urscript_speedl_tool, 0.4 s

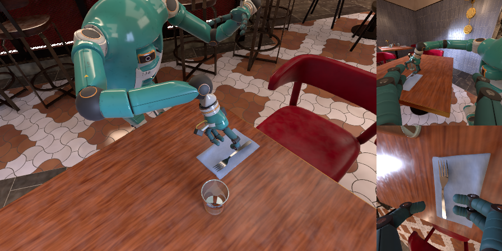R 94 583 433, 36 90 -25, -58 42 69, 47, tips 0 -33 130, 12 31 131, -12 31 131. L 134 368 882, -61 7 -79, -79 1 61, 126, tips 0 75 145, 12 -74 147, -12 -74 147. Camera 659, -5 74 67, 100 7 0

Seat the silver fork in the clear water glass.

speedl(in_tool([-0.004, 0.007, 0.002, 0.00, -0.04, 0.02]), a=5) # right
rq_move(160) # right
set_thumb([0.000, 0.000, 0.000]) # right
set_index([0.000, 0.000, 0.000]) # right
set_middle([0.000, 0.000, 0.000]) # right
speedl(in_tool([0.000, 0.000, 0.000, 0.00, 0.00, 0.00]), a=5) # left
rq_move(0) # left
set_thumb([0.000, 0.000, 0.000]) # left
set_index([0.000, 0.000, 0.000]) # left
set_middle([0.000, 0.000, 0.000]) # left
